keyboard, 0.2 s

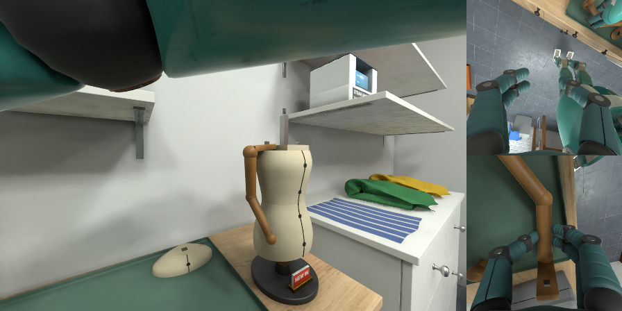R -348 268 9, 0 100 -7, 33 -6 -94, 17, tips 0 -17 145, 12 18 146, -12 18 146. L -360 -12 -215, 8 99 -6, 60 0 80, 47, tips 0 32 146, 12 -32 147, -12 -31 147. Base. Head -46 2. Camera 1114, 0 3 100, 100 0 0

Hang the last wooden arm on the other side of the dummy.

R> d10 r32 k1 e1 j3 x15 L> f1 w32 k5 q8 l7
